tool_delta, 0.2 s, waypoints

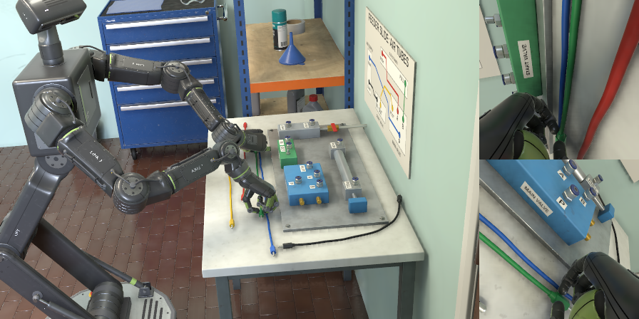R -14 979 1546, -9 98 -18, 100 9 1, 2, tips 18 35 105, 18 60 107, 7 45 63, -10 42 57, -22 42 51. L -22 975 1968, -5 61 79, -100 -7 -1, 1, tips 18 -37 105, 19 -61 105, 6 -45 63, -10 -43 56, -22 -42 51. Base. Camera 1802, -4 46 89, 100 8 0

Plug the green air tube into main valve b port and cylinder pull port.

R499499501500480500498t500505498i501495498m500501499r499501499l500500500 L501501505499500500499t501496498i501503500m500500501r500500501l500500500 B500500500
